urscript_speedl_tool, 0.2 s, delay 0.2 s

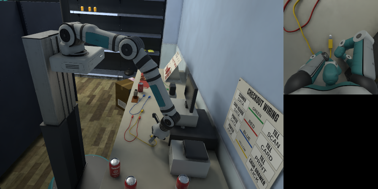R 121 734 830, -25 88 40, 87 38 -30, 44, tips 0 30 98, 25 -8 108, 19 26 142, 17 -23 62, -30 -10 143. Base. Camera 760, 2 46 89, 100 -5 0

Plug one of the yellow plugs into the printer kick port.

speedl(in_tool([0.000, 0.000, 0.000, 0.00, 0.00, 0.00]), a=5)
rq_move(184)
set_thumb([0.000, 0.000, 0.000])
set_index([0.000, 0.000, 0.000])
set_middle([-0.002, -0.007, -0.002])
set_ring([0.000, 0.000, 0.000])
set_little([0.005, 0.003, -0.002])
set_base([0.000, 0.000, 0.00])
